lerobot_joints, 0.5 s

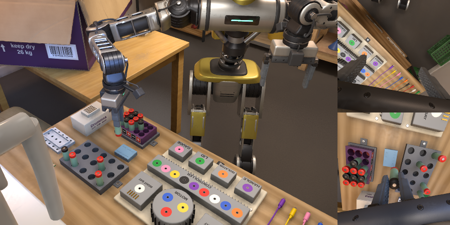R joints 52 70 -47 102 -101 99 -54, 415 -391 165, 1 -1 -100, 98 -17 1, 20. L joints 111 33 -89 105 111 -97 74, 391 99 322, 0 0 -100, 0 100 0, 110. Torso joints 419. Base. Camera 1165 -178 797, -79 -5 -62, -8 100 1
{"right_j1.pos": 51.9, "right_j2.pos": 70.0, "right_j3.pos": -46.7, "right_j4.pos": 101.8, "right_j5.pos": -101.1, "right_j6.pos": 99.0, "right_j7.pos": -54.0, "right_grip.pos": 18, "left_j1.pos": 111.2, "left_j2.pos": 32.9, "left_j3.pos": -89.0, "left_j4.pos": 104.9, "left_j5.pos": 110.6, "left_j6.pos": -97.3, "left_j7.pos": 73.6, "left_grip.pos": 100, "t1.pos": 418.8, "forward.pos": 0.0, "left.pos": 0.0, "turn_left.pos": 0.0}

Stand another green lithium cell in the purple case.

{"right_j1.pos": 42.2, "right_j2.pos": 84.8, "right_j3.pos": -47.1, "right_j4.pos": 131.4, "right_j5.pos": -96.2, "right_j6.pos": 88.9, "right_j7.pos": -50.3, "right_grip.pos": 13, "left_j1.pos": 111.2, "left_j2.pos": 32.8, "left_j3.pos": -89.0, "left_j4.pos": 104.9, "left_j5.pos": 110.6, "left_j6.pos": -97.3, "left_j7.pos": 73.7, "left_grip.pos": 100, "t1.pos": 418.7, "forward.pos": 0.0, "left.pos": 0.0, "turn_left.pos": 0.0}
